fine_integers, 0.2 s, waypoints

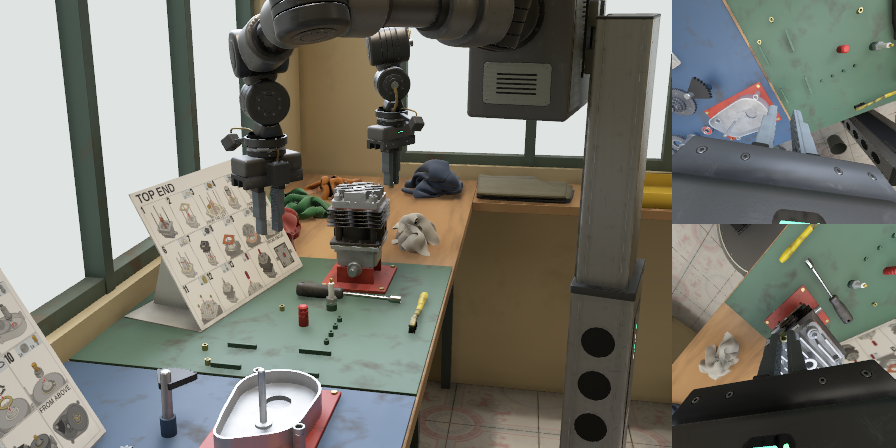R 352 -17 1047, 0 0 -100, 30 96 0, 10. L 385 456 1066, 0 0 -100, -46 -89 0, 20. Base. Camera -261 1545 1435, 41 -87 -28, -90 -43 -1
35228,-1735,104735,-4688,-31057,-30,953,38471,45588,106624,30496,-7492,-13,2022,0,0,0

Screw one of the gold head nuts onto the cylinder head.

37368,923,106722,-2373,-31317,-26,845,38510,45547,106640,30500,-7493,-17,2022,0,2,-2
